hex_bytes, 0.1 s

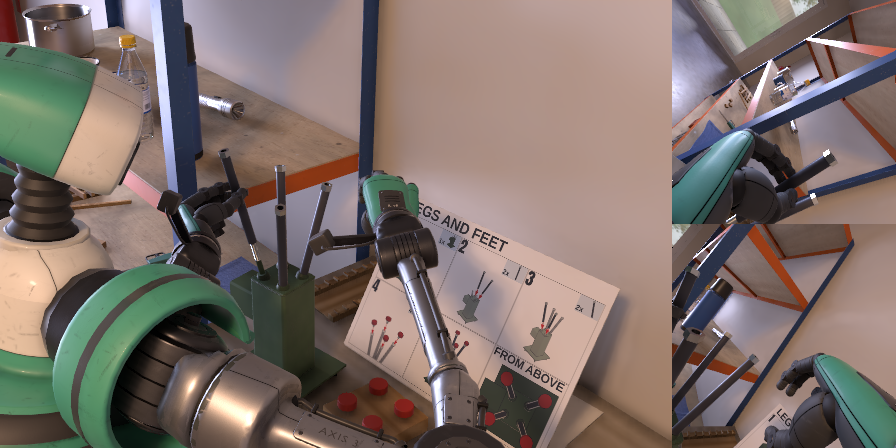R 57 552 1030, -9 70 70, -2 -71 71, 44, tips 15 17 124, 24 76 125, 6 76 125, -10 40 67, -21 39 60. L -148 535 1068, 60 -13 79, 77 -20 -61, 10, tips 14 -33 124, 23 -57 125, 6 -58 126, -10 -43 56, -22 -42 51. Base. Camera 897, 1 48 88, 100 -1 0

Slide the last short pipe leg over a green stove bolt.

8008008008008008008968008008008008008008008008008008008008008008007D87FE804800800800FFF800800800800800800800800800800800800800800800800800800
